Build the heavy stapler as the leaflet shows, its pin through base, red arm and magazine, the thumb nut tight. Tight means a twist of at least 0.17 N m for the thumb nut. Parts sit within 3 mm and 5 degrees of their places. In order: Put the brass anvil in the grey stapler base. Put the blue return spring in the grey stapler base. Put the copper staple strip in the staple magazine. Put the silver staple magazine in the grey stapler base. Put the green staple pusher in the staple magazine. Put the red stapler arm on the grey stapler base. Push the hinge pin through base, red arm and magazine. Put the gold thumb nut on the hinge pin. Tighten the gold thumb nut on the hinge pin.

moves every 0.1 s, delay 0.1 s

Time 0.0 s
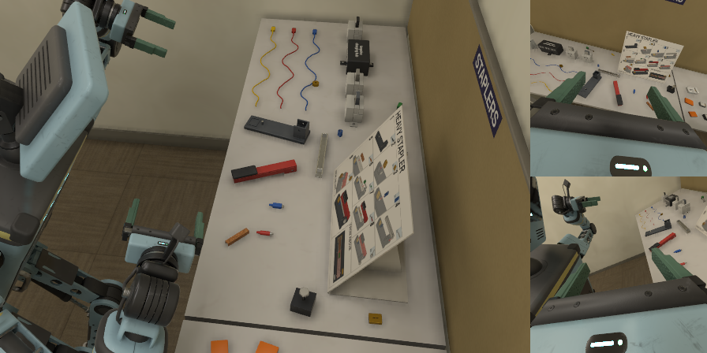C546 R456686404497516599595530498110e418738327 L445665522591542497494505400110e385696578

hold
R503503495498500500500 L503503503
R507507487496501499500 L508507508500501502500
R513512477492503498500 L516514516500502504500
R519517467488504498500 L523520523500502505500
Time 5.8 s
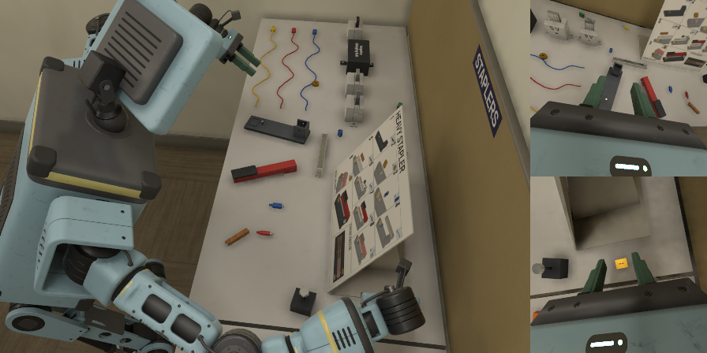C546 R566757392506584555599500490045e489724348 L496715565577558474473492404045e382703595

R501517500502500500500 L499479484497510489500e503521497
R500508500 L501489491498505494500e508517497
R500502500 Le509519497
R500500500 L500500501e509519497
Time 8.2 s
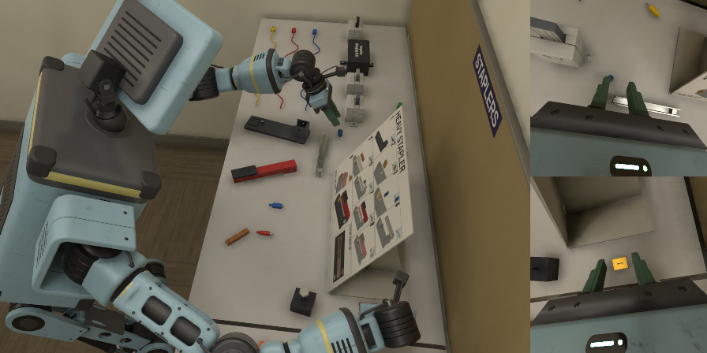C546 R566763392506582557599500490045e487727348 L560756551551586491485499401030e455726562

R500500500 L506515507502497505500
L502506503
hold
hold
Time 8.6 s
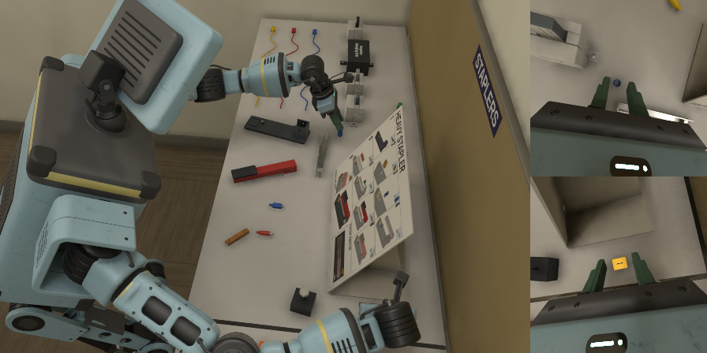C546 R566764392506582557599500490045e487727348 L562761554546589495488500401030e460723556

hold
R500507501 L501505500
R500513502 L502510500
R499515503499500500500 L503514499
R499513502 L503514500
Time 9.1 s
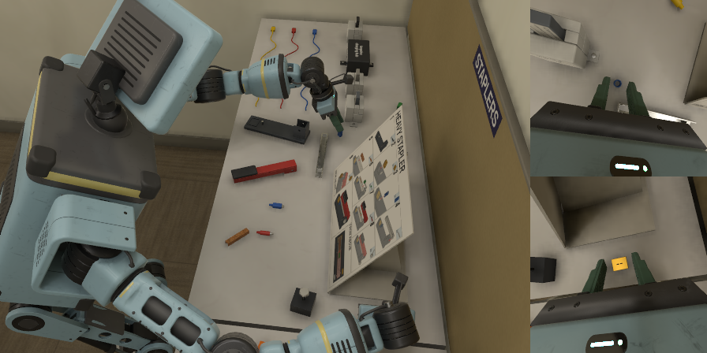C546 R566766393506582557599500490045e487728348 L562763554546589495488500401030e461724555

R500508501 L502513500500500499500
L501510500
L501506500
hold
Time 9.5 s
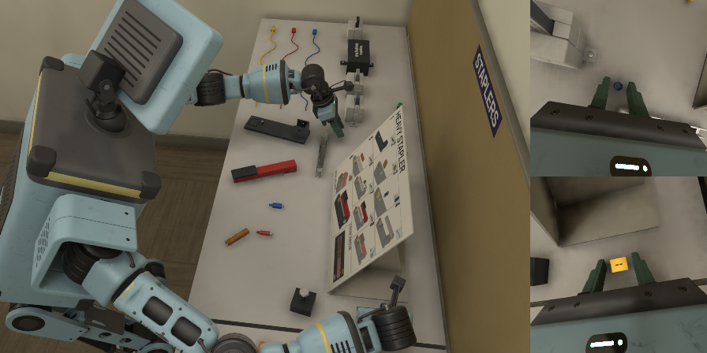C546 R566770393506582556599500490045e487730349 L563768554547588495488500401030e461726554

hold
R500500500500500500476
hold
hold
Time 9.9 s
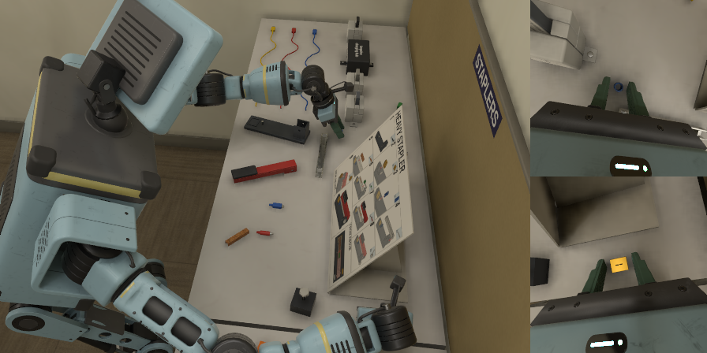C546 R566770393506582556599500490038e487730349 L563769554547588495488500401030e461726553

hold
L500500500500500500480
hold
hold
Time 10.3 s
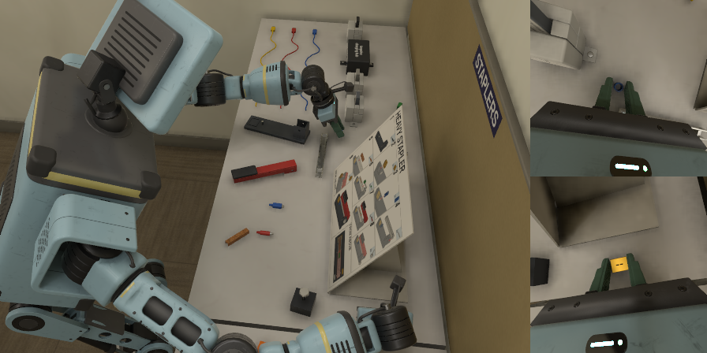C546 R566770393506582557599500490029e487730349 L563769554547588495488500401015e461726553

R499500500500500500490
R499499500
R500491500 L500500500500500500496
R501482500 L500498500500500500505
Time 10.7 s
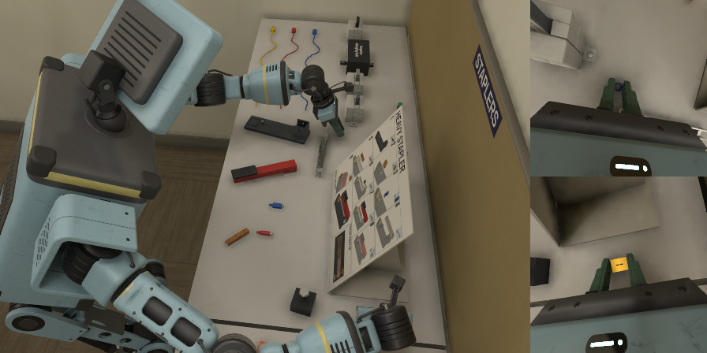C546 R565770393506582556599500490029e487730348 L563769554547588495488500401014e461726553

R500471500500502500500 L500491500
R499462500501504500500 L499482500
R498453500501507499500 L496472498500499499500
R496449500501509499500 L491465497500498499500
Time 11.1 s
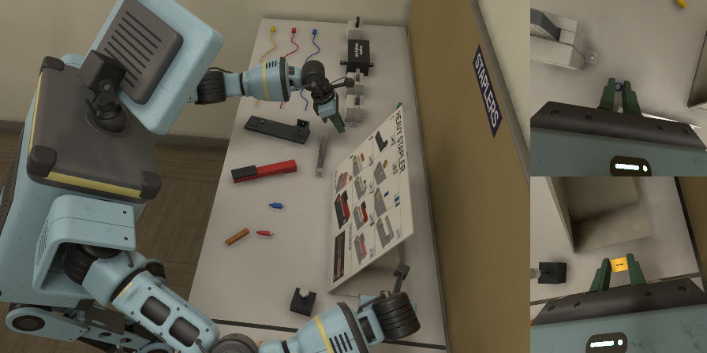C546 R566756393509582557599500485029e487726346 L563763553547588495488500401014e461724554

R493447499500510499500 L481460493500498498500
R490448498500511499500 L471461489499498498500e482505522
R486448498501513499500 L463468485499497498500
R482450498501514498500 L458476483500497498500
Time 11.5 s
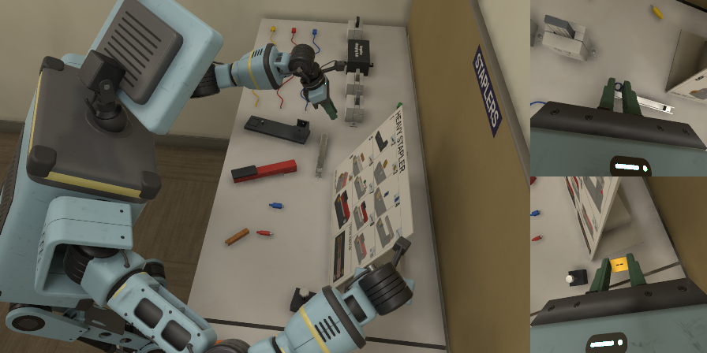C546 R562732393520581555595498469029e485719340 L554747550550587496492500400014e455724562

R480451498500515498500 L454484481500497498500
R478452498500515499500 L452492480500497498500
R479454498501515499500 L451503480499497498500
R482458497500513499500 L454513481499498498500
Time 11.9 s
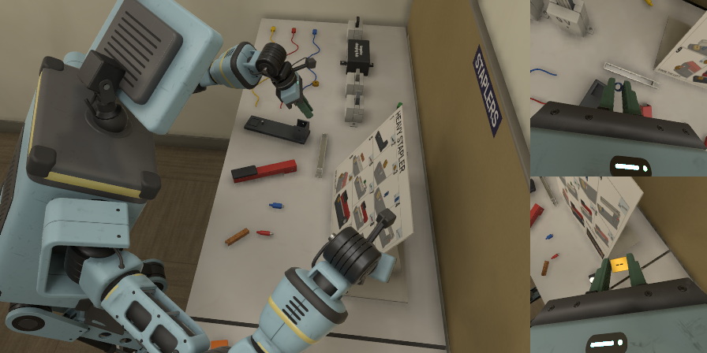C546 R553711392534580549585495448029e481712333 L533741541554584499497501400014e444728572

R488467498500510499500 L462524484500498498500
R493478499500506499500 L472532488500497498500
R497490500500503500500 L484531493
L493523497500499500500
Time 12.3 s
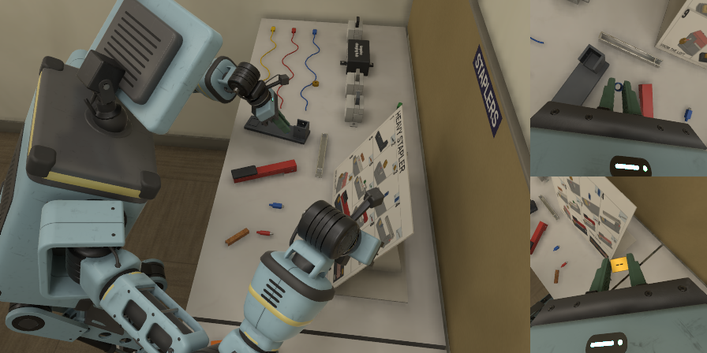C546 R548698391542580544578494437029e481706332 L518751535556583500500500400014e432736577

L498512499
hold
hold
hold
R500497500 L500497500
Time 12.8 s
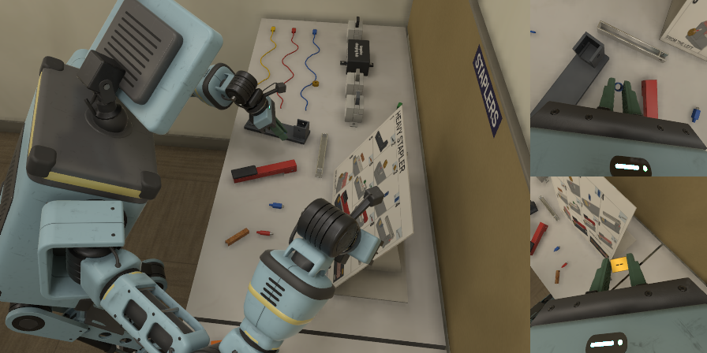C546 R548698392542580544577494437029e481706332 L517756535556583501501500400014e429738577

R500490499500500499500e501494502 L501490500500500499500e499495498
R499480499e500485502 L501481500e499487496
R499474500e499477502 L500474500e500481496
R499472500500500500500e500475503 L500472500e501479497
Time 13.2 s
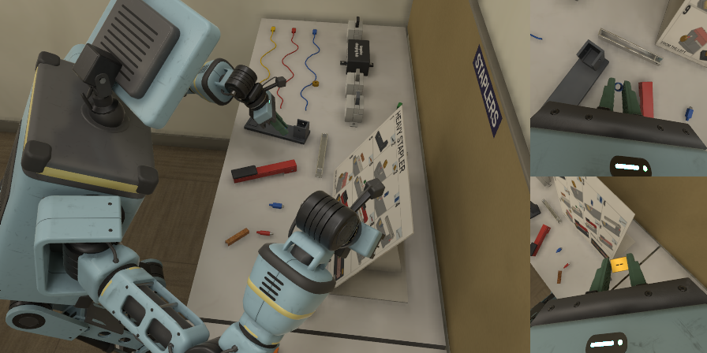C546 R548691391543579544577493437029e481703333 L518749535557582501501500400014e429735577

R500475500e499477502 L500476500e499479497
R500478500e497478501 L500480500e497479497
R501483500e496479500 L500483500e496479497
R501489500e494481499 L499489500e494481497
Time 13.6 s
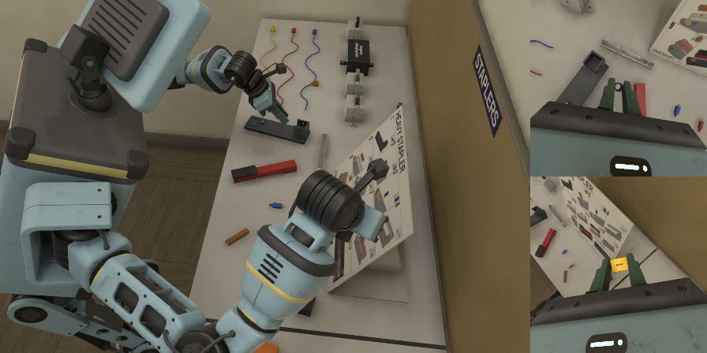C546 R548681391543579544577493437029e481692334 L518739535557582501501500400014e429726575

R501499501500500501500e496491499 L499499499
R501503500
L500502500
hold
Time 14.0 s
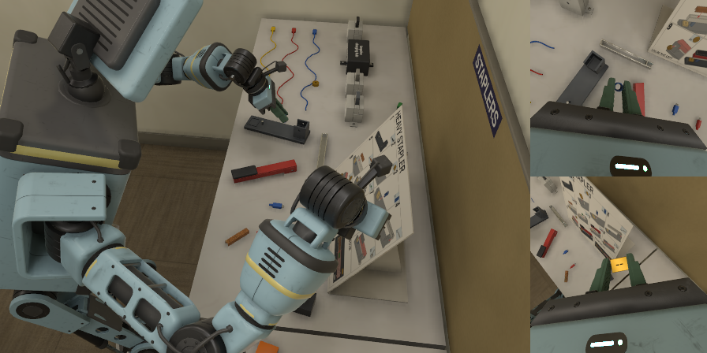C546 R549680391542580544577494437029e479688334 L517738534557582501501500400014e426721574

hold
hold
B499501499
B499503498
B499506496
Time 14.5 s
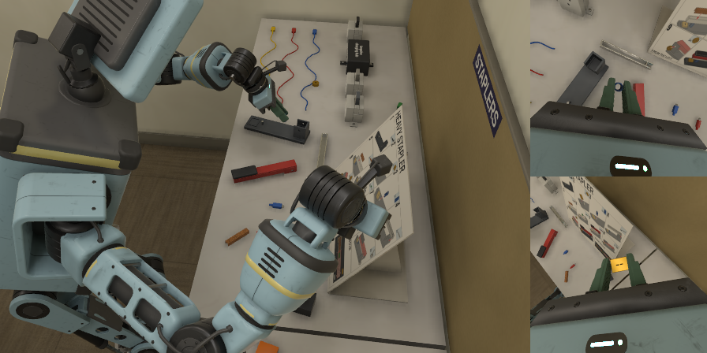C546 R548680391542580544577494437029e479688334 L517738535557582501501500400014e427721574

B499509494
B499511493
B499513492
B499515490
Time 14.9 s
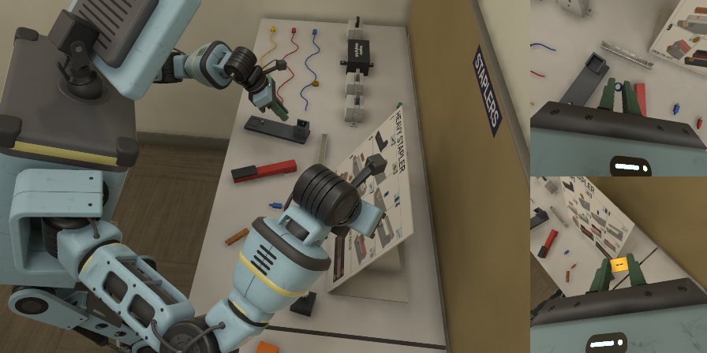C546 R546680392543579543576494436029e476688336 L517738536557582500499500400014e427721577

B498517488
B498520487
B498522486
B497524484
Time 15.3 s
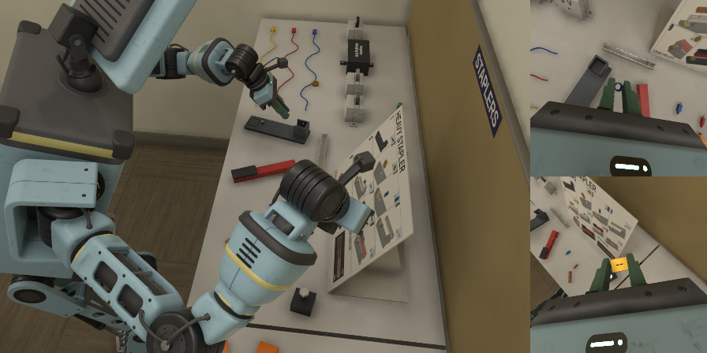C546 R542680394544579542574494433029e470687340 L518738538557582498496500400014e430721583

B497526483
B497527482
B497529481
B497531479
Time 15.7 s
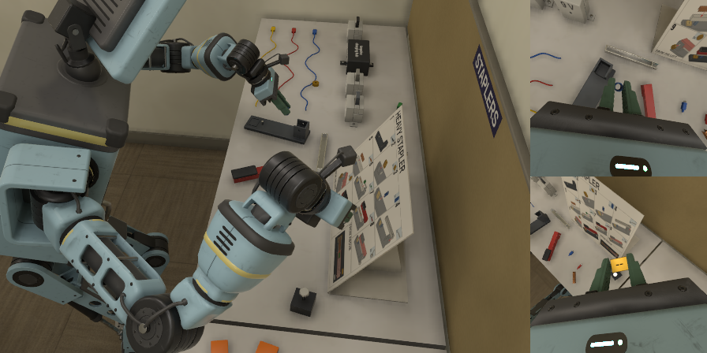C546 R535680397546579539571494429029e461687346 L519737542557582495491500400014e433721591

R500500501 B497532478
B497533478
R500500500 B497535477
B497536476
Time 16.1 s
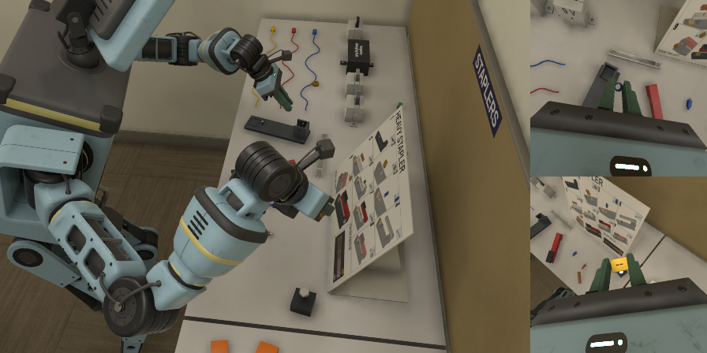C546 R528680401549579536566494425029e450688355 L521738547556582491484500401014e438721601

B496537475
B496538475
B496539475
B496539474
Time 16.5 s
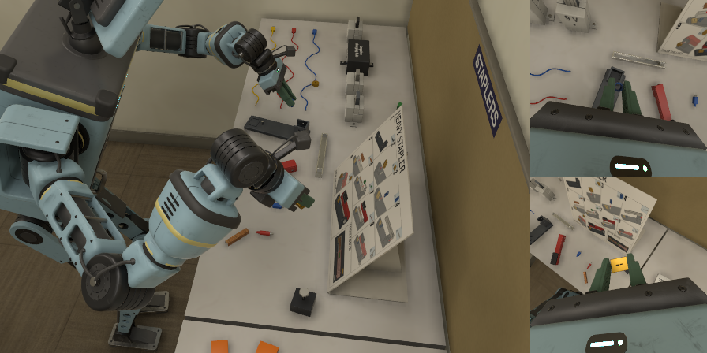C546 R519680406551579533560494420029e438688367 L523738552556582487477500403014e445721613

B497540473
B497540473
B496540474
B496540474
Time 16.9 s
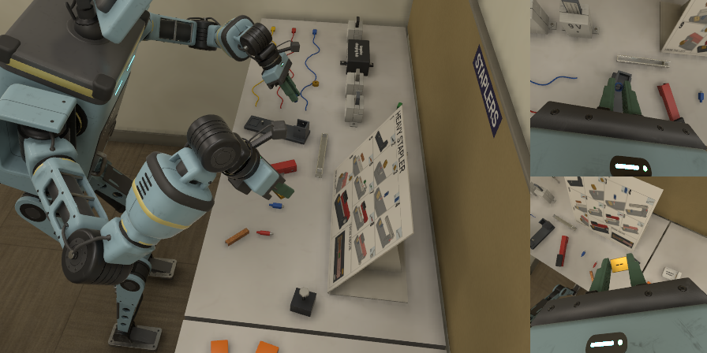C546 R510680412554579528553494416029e426688380 L527737558554582483469500405014e453721624

B496540473
B496539474
B496539474
B497538475
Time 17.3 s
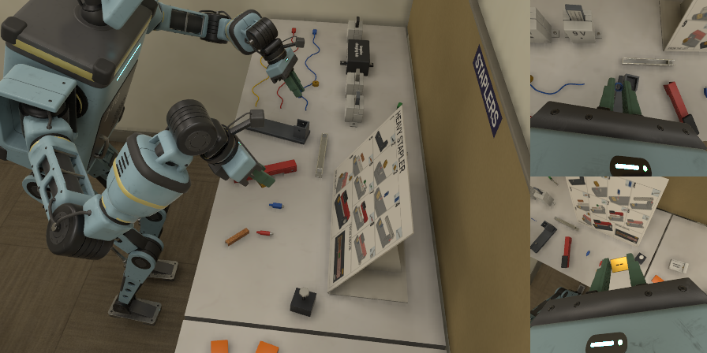C546 R502680420556579524546494412029e415688394 L530738563553582478461500408014e462721636

B497538475
B496537475
B496536476
B497534477
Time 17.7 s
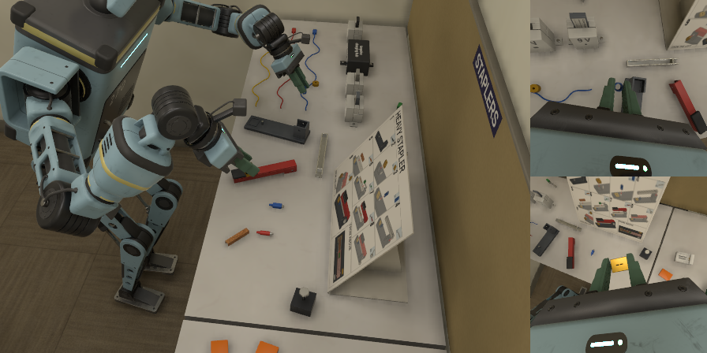C546 R495680427557579519539494408029e406688408 L534738568551582474454500411014e472721645

B497533478
B497532479
B497531480
B497529481
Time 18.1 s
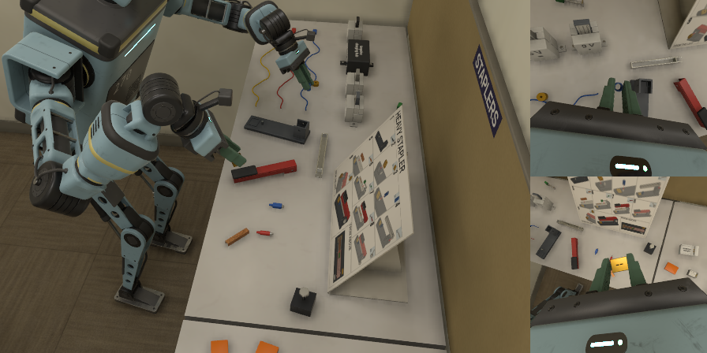C546 R489680434559579515533494406029e399688421 L537738572549582471448500414014e481721653

B497527482
B497525483
B498523485
B498521486
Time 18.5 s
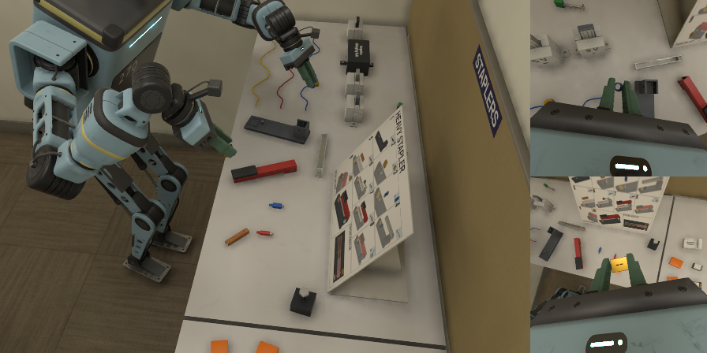C546 R484680440559579512528494404029e394688432 L540738575547582468444500417014e488721659

B498519488
B498517489
B498514490
B499512491
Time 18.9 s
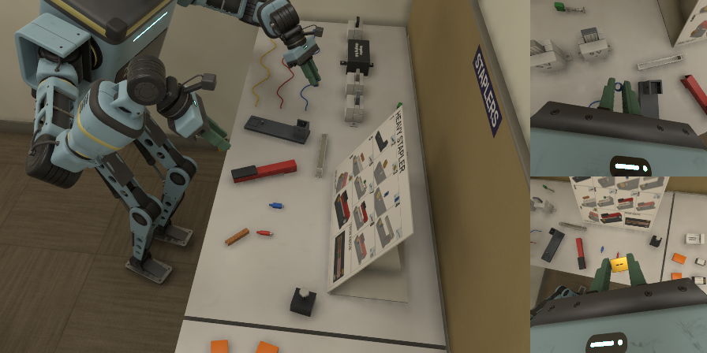C546 R481680444560579510524494403029e391688440 L543738577546582466441500420014e494721664

B499510493
B499508495
B499505497
B500503498
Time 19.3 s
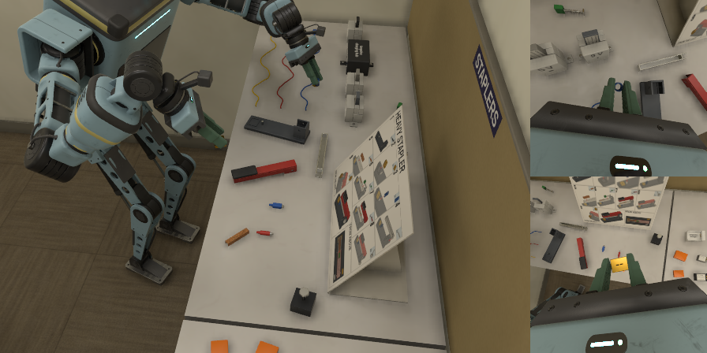C546 R480680447560580508522494403029e389688444 L544738578545582465439500421014e497721665

hold
hold
hold
hold
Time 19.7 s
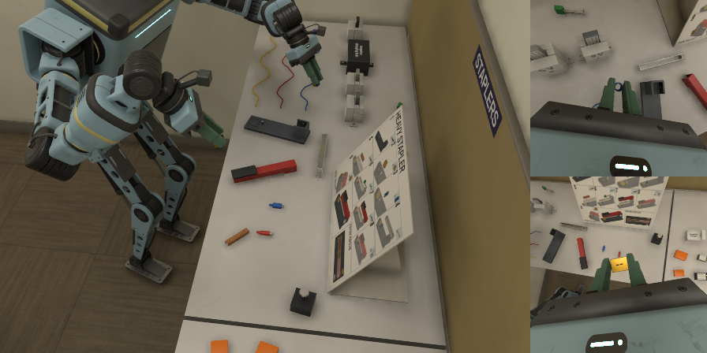C546 R479680447560580508521494402029e389687445 L544738578545582465438500421014e498721666

R501503506500503500500
R502508512500507500500
R503514520500511500500
R504519528500514500500
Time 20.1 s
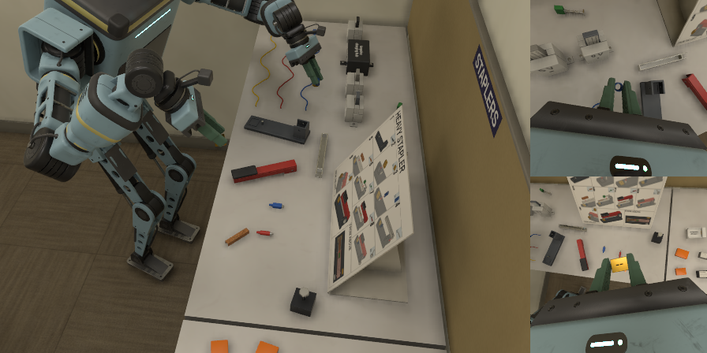C546 R480681450561579505516494402029e389688445 L544738578545582465438500421014e498721666

R505522535500516499500
R505524540500517500500
R505524541500516500500
R506525543500516500500
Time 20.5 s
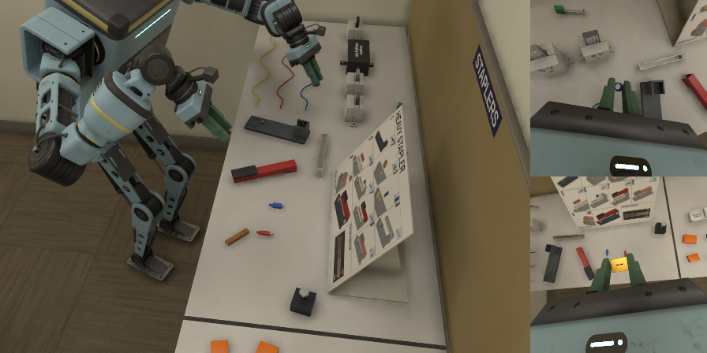C546 R482691464561579491493493400029e391692446 L544737578545582465438500421014e498721666

R506524542500514500500
R505523543500513500500e532505512
R505523543500512500500e531494511
R505523545500511499500e532485512
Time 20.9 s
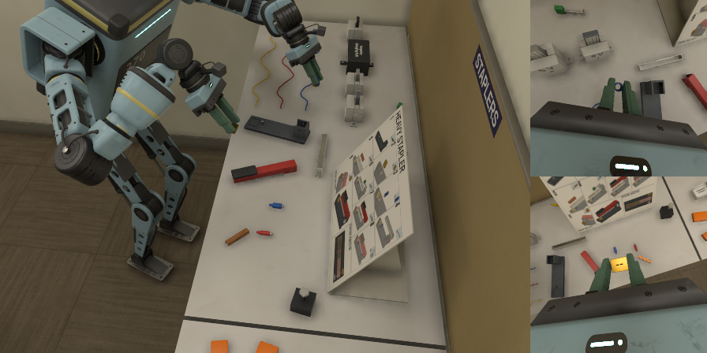C546 R484701483558579477472493404029e403696450 L544737578545582465438500421014e498721666

R506523545500510499500e534481515
R506522544500509500500e537479519
R505523544500508500500e538479523
R505524544500507500500e538479527
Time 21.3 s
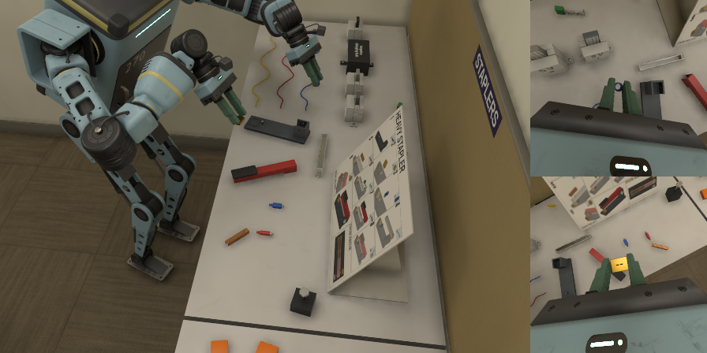C546 R487711502554578468457493410029e418689456 L544737578545582465438500421014e498721666

R505523544500507500500e538478532
R505524545500506500500e538477537
R505524544500504500500e535478540
R505525544500503500500e532479543
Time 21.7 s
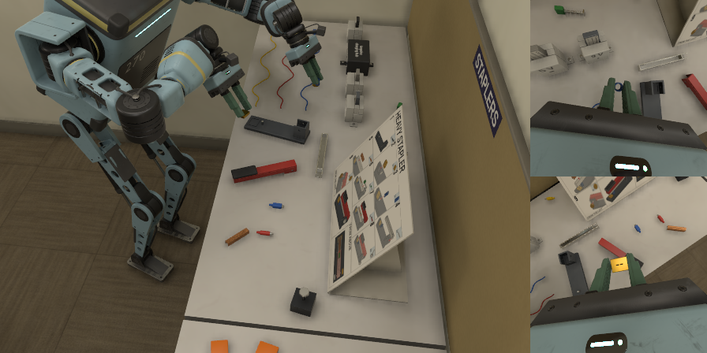C546 R489722522551577462448492415029e435679470 L544737578545582465439500421014e498721666

R505525544500503499500e529487545
R505526543e525504543
R505529543500500500500
R505529541499498500500
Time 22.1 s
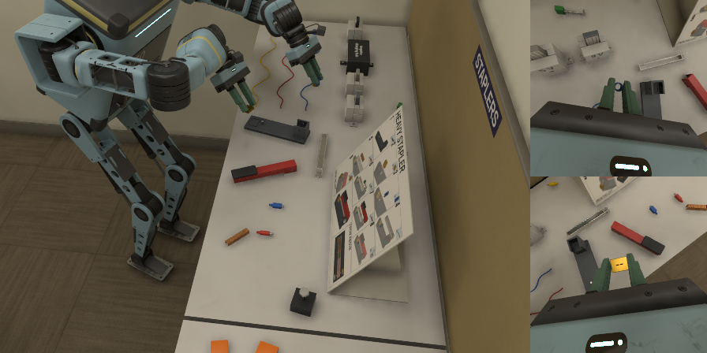C546 R491733541550577459445492417029e448675489 L544737578545582465438500421014e498721666

R505532540499496499500
R505534537500494499500
R505536531500492499500
R504535524500490500500
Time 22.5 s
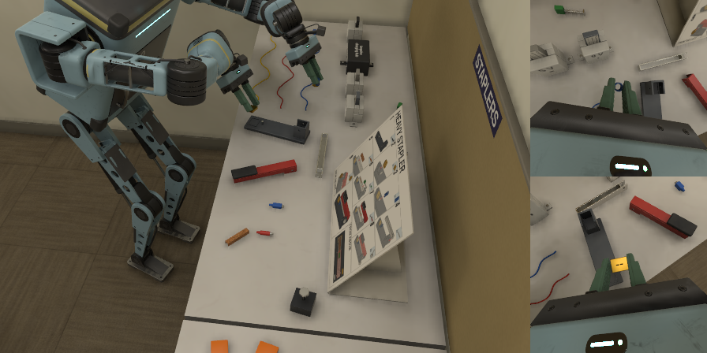C546 R494747558552576461449491414029e455685506 L544738578545582465438500421014e498721666

R503528515500490500500
R502519507500492499500
R500509502e500501501
R500502500500499500500
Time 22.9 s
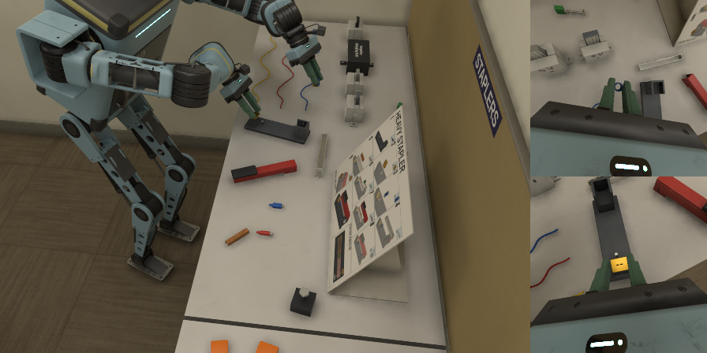C546 R495760566558575468461491408029e455691511 L544737578545582465438500421014e498721666

hold
R500500500
hold
hold
R499504501500500501500
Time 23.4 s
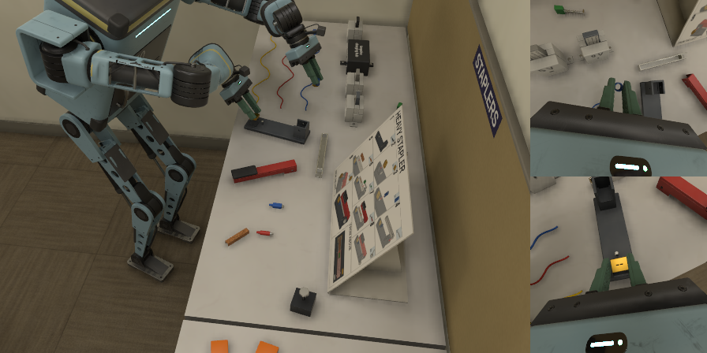C546 R495760566558575469462491408029e455691512 L544738578545582465438500421014e498721666

R499509501500499501500
R499511500
R499510500
R499506501
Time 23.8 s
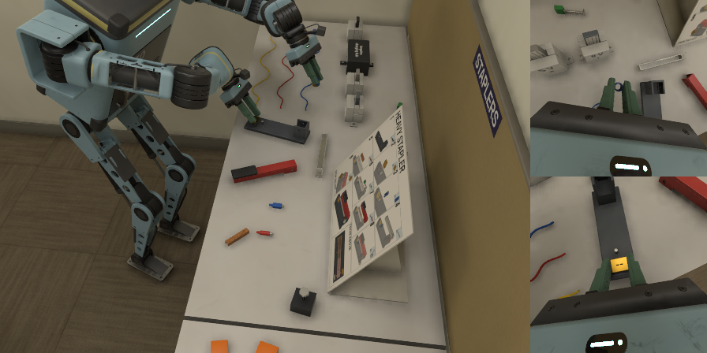C546 R495764566558576469463491408029e455693512 L544738578545582465438500421014e498721666

R499502502
R499501503
hold
R500500501502500502500
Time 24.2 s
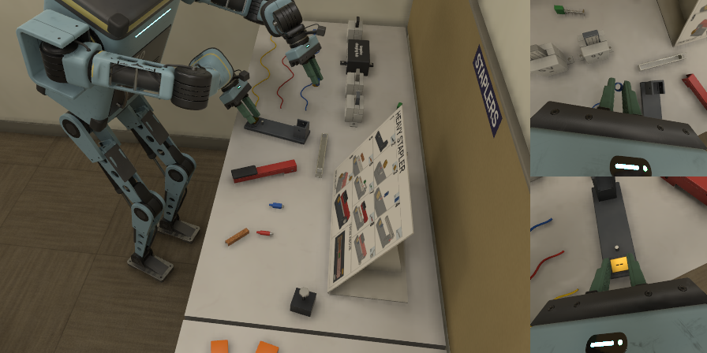C546 R495765567558575469462491408029e455694513 L544737578545582465438500421014e498721666

R500501500504500503500
R500502500506500503500
R500502500507500503500
R500502500506500503500
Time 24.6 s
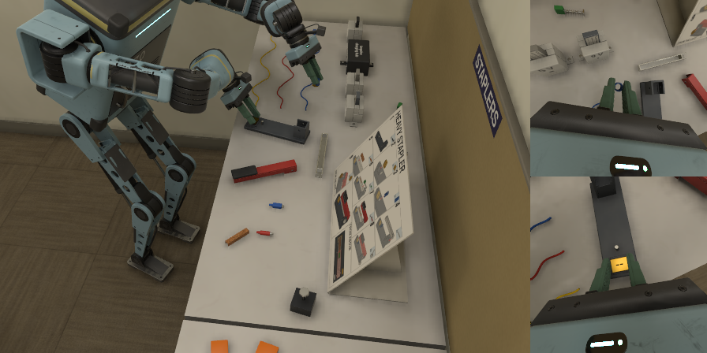C546 R495766567555580474463496407029e455694510 L544737578545582465438500421014e498721666

R500502500504500502500
hold
hold
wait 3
R500502500500500501514
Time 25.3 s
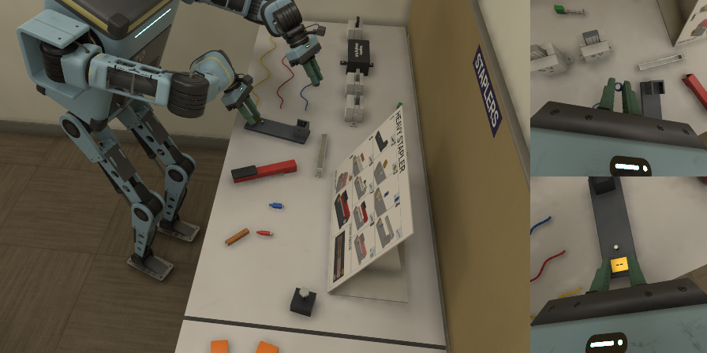C546 R495766566553582478463500407029e454695507 L544738578545582465438500421014e498721666

hold
hold
R501501500500500500500
hold
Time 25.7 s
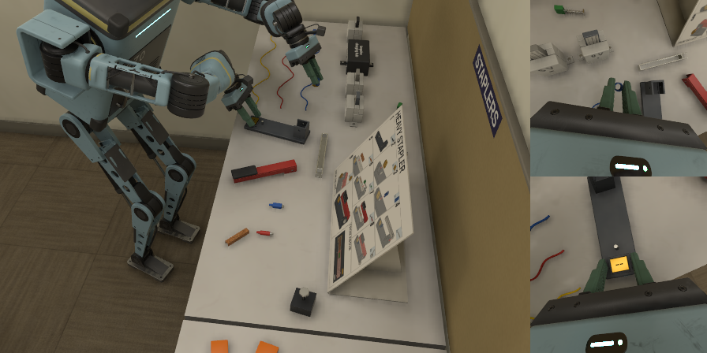C546 R495766567552583478463499407043e454695507 L544738578545582465438500421014e498721666

hold
R499495500
R497487501
R495482500500498503500
R494481498501495507500
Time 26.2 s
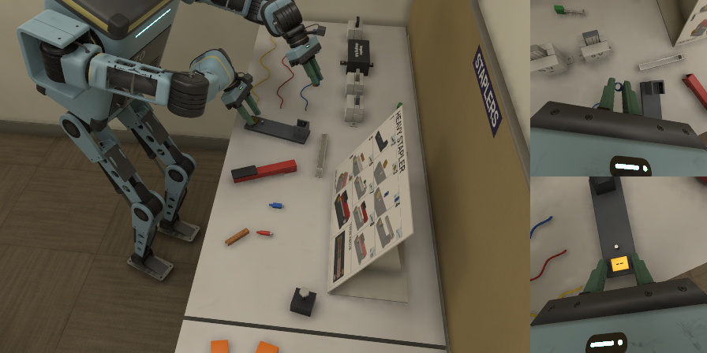C546 R494764567552583479463500407043e454694506 L544737578545582465438500421014e498721666

R495482493502493511500e497482482 L496502499
R495484486503491513500 L489505496501502501500
R495486477503489514500 L479508492501503501500
R494487466504488514500 L471511489501504502500
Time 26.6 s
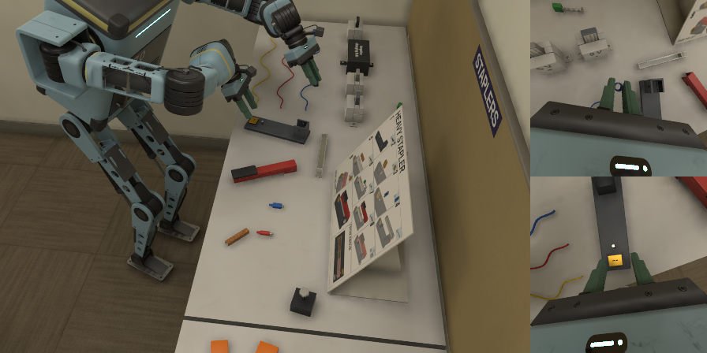C546 R492756564541590486473497404043e452687499 L542738578544582465438500422014e498722666

R494489458505488513500 L466512488502505502500
R494491452505489511500 L464511487502505502500
R495493450505489508495e469493455 L464511487501505502500
R495495448505490506500e466494458 L464512487501505502500
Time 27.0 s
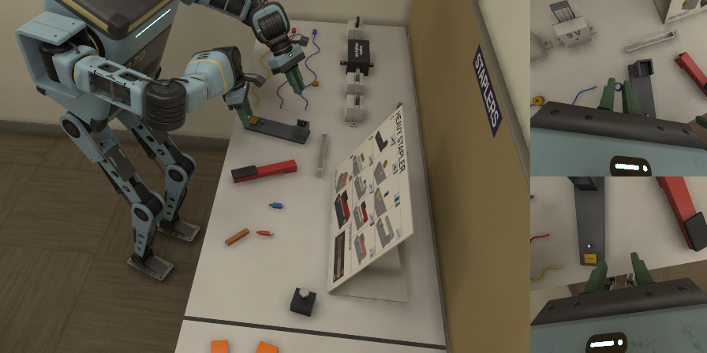C546 R489751546525597498490500400043e443683479 L528743573540584464432500426014e496726664

R495496448504491505488 L464513487502505502500
R495498447504491503500 L465513487502505502500
R496500448504491502500 L467516488502505502500
R496500448504491501500 L469519489502506502500
